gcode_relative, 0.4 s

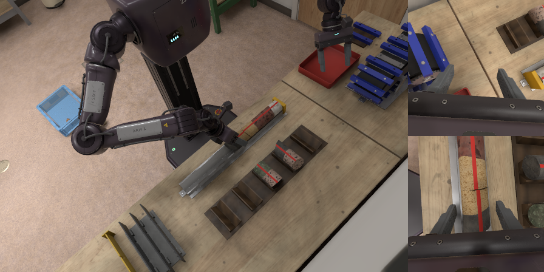R 418 -59 49, 22 46 -86, 97 0 25, 68. L 515 336 176, 49 -30 -82, -52 -85 0, 75. Base. Camera 861 -377 982, -49 22 -84, 64 75 -18

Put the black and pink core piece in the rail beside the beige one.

T1 G91 G1 X-0.4 Y-0.9 Z0.4
